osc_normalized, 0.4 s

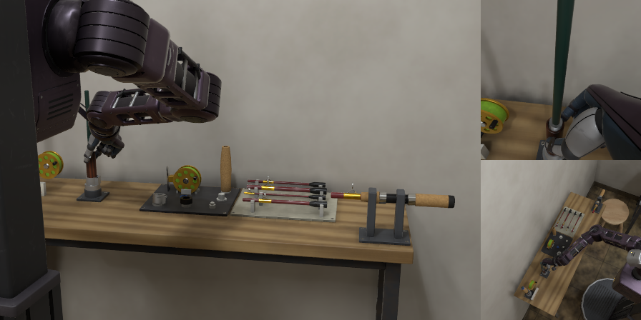R 546 159 94, 4 57 -82, 99 -12 -3, 10, tips 13 23 104, 13 52 105, 6 38 52, -9 36 47, -18 35 43. Base. Camera -802 -627 537, 91 29 -28, 30 -95 0

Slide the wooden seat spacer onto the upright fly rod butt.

[0.000, -0.003, -0.082, 0.000, 0.000, 0.000, 1.00, 0.000, 0.000, 0.000, 0.000, 0.000, 0.000, 0.000, 0.000, 0.000, 0.000, 0.000, 0.000, 0.000, 0.000, 0.000, 0.000, 0.000, 0.000]
